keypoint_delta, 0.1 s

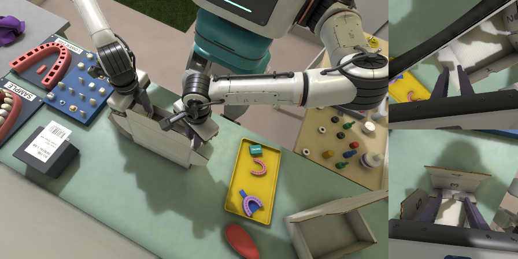R -114 650 324, 12 99 -6, 44 0 90, 60. L 57 642 243, 5 100 -6, -66 8 75, 23. Camera 1541, 8 91 40, 100 -9 0

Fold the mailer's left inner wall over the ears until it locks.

R500509500501500504497499496 L503504499503500507496500491
